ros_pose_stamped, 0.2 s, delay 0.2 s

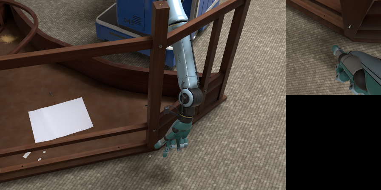R 961 584 155, 75 45 -48, -22 -51 -83, 0, tips 66 124 88, 24 50 75, 5 183 121, -12 45 70, -28 44 65. Camera 1666 823 1287, -60 -34 -72, -51 86 2
pose: {position: {x: 0.9613, y: 0.5836, z: 0.1548}, orientation: {x: -0.807, y: 0.297, z: -0.321, w: 0.398}}
gripper: {position: 0.0000}
thumb: {thumb_x: 0.0660, thumb_y: 0.1240, thumb_z: 0.0880}
index: {index_x: 0.0244, index_y: 0.0499, index_z: 0.0755}
middle: {middle_x: 0.0052, middle_y: 0.1825, middle_z: 0.1211}
ring: {ring_x: -0.0117, ring_y: 0.0446, ring_z: 0.0702}
little: {little_x: -0.0283, little_y: 0.0440, little_z: 0.0647}

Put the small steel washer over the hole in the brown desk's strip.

pose: {position: {x: 0.9628, y: 0.5792, z: 0.1554}, orientation: {x: -0.811, y: 0.286, z: -0.329, w: 0.390}}
thumb: {thumb_x: 0.0659, thumb_y: 0.1241, thumb_z: 0.0881}
index: {index_x: 0.0245, index_y: 0.0499, index_z: 0.0754}
middle: {middle_x: 0.0052, middle_y: 0.1830, middle_z: 0.1213}
ring: {ring_x: -0.0116, ring_y: 0.0441, ring_z: 0.0702}
little: {little_x: -0.0282, little_y: 0.0433, little_z: 0.0653}
